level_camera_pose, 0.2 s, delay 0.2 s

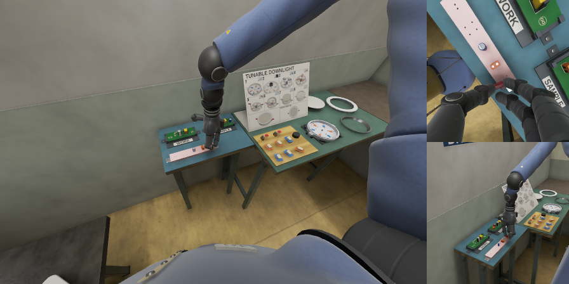R -7 503 442, -1 100 1, 28 0 96, 5, tips 0 -16 176, 15 19 179, -15 6 176. Camera 556, 0 74 67, 100 0 0
R498626361499600501528500596005t500500500i500500500m500500500

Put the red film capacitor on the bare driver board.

R498625361499600500531500595000t500507497i500492497
